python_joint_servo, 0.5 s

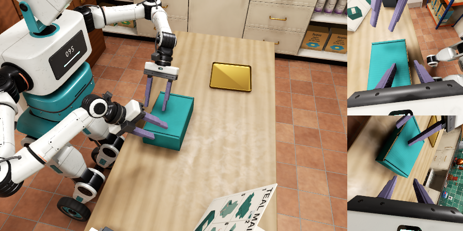R joints 76 53 -70 121 -114 62 -52, 524 -105 133, 55 44 -71, 63 35 70, 58. L joints 87 44 -85 104 -73 63 -29, 453 43 94, 0 -58 -82, -100 -7 5, 63. Torso joints 312. Base. Camera 793 -677 889, -23 64 -73, 94 34 -1
right.servo_j([1.333, 0.931, -1.222, 2.117, -1.988, 1.091, -0.914])
right.gripper.move(0.058)
left.servo_j([1.524, 0.769, -1.484, 1.823, -1.267, 1.101, -0.500])
left.gripper.move(0.063)
torso.move(0.312)
base.move(0.000, 0.000, 0.000)

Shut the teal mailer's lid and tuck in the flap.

right.servo_j([1.332, 0.931, -1.222, 2.116, -1.988, 1.089, -0.915])
left.servo_j([1.514, 0.766, -1.489, 1.819, -1.273, 1.094, -0.502])
